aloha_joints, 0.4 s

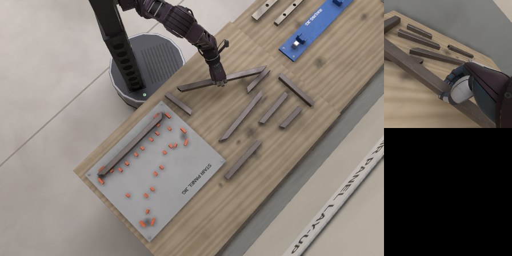R joints -12 133 -42 130 -134 47 -18, 290 -497 927, 17 -3 -98, -2 -100 3, 20, tips 14 23 105, 18 55 105, 3 55 105, -10 54 102, -23 53 92. Torso joints 632. Base. Camera -40 -1005 2347, 8 23 -97, 94 -34 0
[-0.203, 2.326, -0.732, 2.266, -2.337, 0.826, -0.316, 0.24, 0.014, 0.023, 0.105, 0.018, 0.055, 0.105, 0.003, 0.055, 0.105, -0.010, 0.054, 0.102, -0.023, 0.053, 0.092, 0.632, 0.000, 0.000, 0.000]

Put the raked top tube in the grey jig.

[-0.195, 2.333, -0.737, 2.272, -2.335, 0.823, -0.317, 0.06, 0.013, 0.049, 0.095, 0.017, 0.042, 0.101, 0.004, 0.051, 0.103, -0.010, 0.051, 0.101, -0.023, 0.052, 0.092, 0.632, 0.013, -0.068, -0.195]
